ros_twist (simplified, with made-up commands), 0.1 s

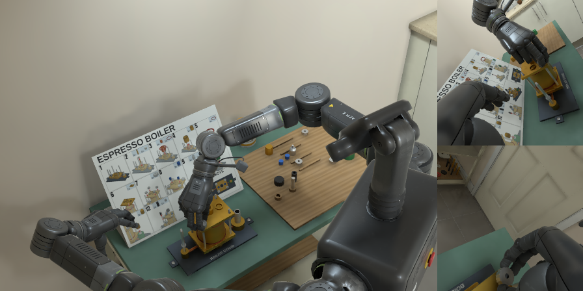R 478 -3 156, -1 3 -100, -13 99 3, 17, tips 13 31 124, 24 62 125, 6 62 125, -9 40 61, -21 40 55. L 596 194 209, -4 -28 -96, 10 95 -28, 96, tips 15 12 123, 21 -106 124, 4 -106 125, -13 -107 122, -28 -104 102. Base. Camera -147 727 1281, 45 -60 -66, -83 -56 -6

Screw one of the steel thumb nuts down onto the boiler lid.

right_twist: {linear: {x: -0.004, y: 0.000, z: 0.002}, angular: {x: 0.01, y: 0.00, z: -1.18}}
right_gripper: {position: 0.002}
right_thumb: {thumb_x: 0.000, thumb_y: 0.000, thumb_z: 0.000}
right_index: {index_x: 0.000, index_y: 0.000, index_z: 0.000}
right_middle: {middle_x: 0.000, middle_y: 0.000, middle_z: 0.000}
right_ring: {ring_x: 0.000, ring_y: 0.000, ring_z: 0.000}
right_little: {little_x: -0.002, little_y: 0.002, little_z: -0.013}
left_twist: {linear: {x: 0.000, y: 0.000, z: 0.000}, angular: {x: 0.00, y: 0.00, z: 0.00}}
left_gripper: {position: 0.096}
left_thumb: {thumb_x: 0.000, thumb_y: 0.000, thumb_z: 0.000}
left_index: {index_x: 0.000, index_y: 0.000, index_z: 0.000}
left_middle: {middle_x: 0.000, middle_y: 0.000, middle_z: 0.000}
left_ring: {ring_x: 0.000, ring_y: 0.000, ring_z: 0.000}
left_little: {little_x: 0.000, little_y: 0.000, little_z: 0.000}
cmd_vel: {linear: {x: 0.000, y: 0.000}, angular: {z: 0.00}}
